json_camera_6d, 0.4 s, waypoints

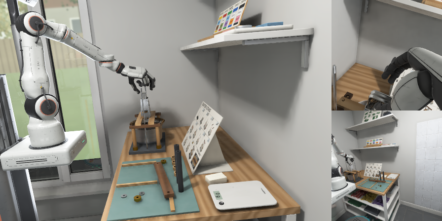R -132 -135 1546, 30 77 56, 95 -32 -7, 62, tips 21 24 177, 34 108 178, 9 108 178, -14 57 93, -30 55 84. Base. Camera 554, -8 -97 -21
{"arm": {"position": [-0.132, -0.135, 1.546], "rotation": [-0.127, -0.550, 0.825, 0.945, -0.319, -0.067], "gripper": 0.062, "thumb": [0.021, 0.024, 0.177], "index": [0.034, 0.108, 0.178], "middle": [0.009, 0.108, 0.178], "ring": [-0.014, 0.057, 0.093], "little": [-0.030, 0.055, 0.084]}, "base": [0.000, 0.000, 0.000]}

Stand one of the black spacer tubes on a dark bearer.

{"arm": {"position": [-0.098, -0.145, 1.488], "rotation": [0.055, -0.569, 0.821, 0.935, -0.259, -0.243], "gripper": 0.048, "thumb": [0.022, 0.030, 0.177], "index": [0.033, 0.100, 0.178], "middle": [0.009, 0.101, 0.177], "ring": [-0.014, 0.057, 0.093], "little": [-0.030, 0.055, 0.085]}, "base": [0.000, 0.000, 0.000]}
